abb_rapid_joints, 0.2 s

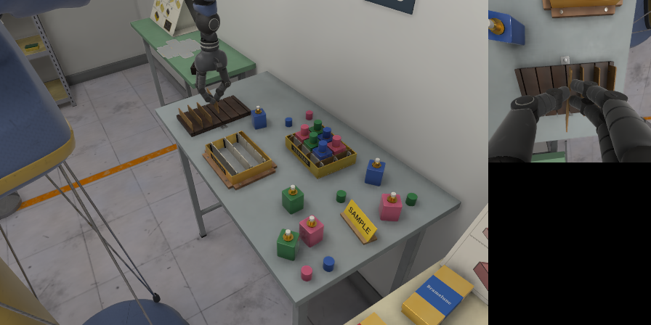R joints 88 3 -116 83 -63 4 15, 719 155 106, -6 3 -100, -92 39 7, 0, tips 0 -10 176, 15 9 177, -15 9 178. Torso joints 887. Base. Camera 39 -762 748, 50 58 -65, 71 -70 -8
MoveAbsJ [87.9,2.6,-116.1,83.4,-62.5,4.2,14.6], vmax, fine, tool0;
g_MoveTo 0.0;
Set_thumb [0.0,-9.9,175.9];
Set_index [15.2,9.4,177.4];
Set_middle [-15.2,9.1,177.6];
Set_torso [886.7];
Set_base [0.0,0.0,0.0];

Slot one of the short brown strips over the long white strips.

MoveAbsJ [88.5,6.4,-113.6,88.6,-64.4,2.3,24.4], vmax, fine, tool0;
Set_thumb [0.0,7.9,166.9];
Set_index [15.2,-3.1,172.2];
Set_middle [-15.2,-4.3,171.4];
Set_torso [888.8];
